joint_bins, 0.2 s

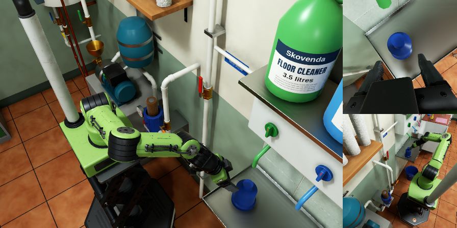R joints -80 -66 -112 96 35 5 -59, 312 -456 398, 50 -26 -83, -46 -89 0, 76. Torso joints 304. Camera -140 -805 1371, 35 57 -74, 83 -56 -5

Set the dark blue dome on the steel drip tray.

133 132 131 135 128 129 130 205 128
